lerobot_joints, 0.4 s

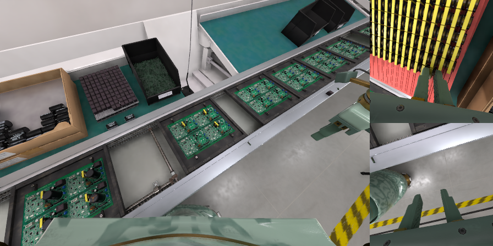R joints 114 92 -91 130 133 -117 48, 385 -404 173, 1 0 -100, 47 -88 0, 34. L joints 132 110 -106 92 99 -115 53, 308 735 155, -5 37 -93, 56 -76 -33, 10. Torso joints 176. Base. Head 0 57. Camera 213 0 493, 54 0 -84, 0 -100 0
{"right_j1.pos": 113.6, "right_j2.pos": 92.5, "right_j3.pos": -90.5, "right_j4.pos": 129.7, "right_j5.pos": 132.7, "right_j6.pos": -116.5, "right_j7.pos": 48.1, "right_grip.pos": 31, "left_j1.pos": 132.3, "left_j2.pos": 109.9, "left_j3.pos": -106.0, "left_j4.pos": 91.7, "left_j5.pos": 98.5, "left_j6.pos": -115.5, "left_j7.pos": 53.2, "left_grip.pos": 10, "t1.pos": 175.9, "forward.pos": 0.0, "left.pos": 0.0, "turn_left.pos": 0.0, "pan.pos": 0.1, "tilt.pos": 57.2}

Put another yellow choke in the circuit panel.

{"right_j1.pos": 113.7, "right_j2.pos": 92.5, "right_j3.pos": -90.5, "right_j4.pos": 129.8, "right_j5.pos": 132.8, "right_j6.pos": -116.6, "right_j7.pos": 48.2, "right_grip.pos": 31, "left_j1.pos": 132.1, "left_j2.pos": 110.5, "left_j3.pos": -105.9, "left_j4.pos": 92.3, "left_j5.pos": 98.4, "left_j6.pos": -115.5, "left_j7.pos": 53.2, "left_grip.pos": 7, "t1.pos": 175.8, "forward.pos": 0.0, "left.pos": 0.1, "turn_left.pos": 0.0, "pan.pos": 0.1, "tilt.pos": 57.2}
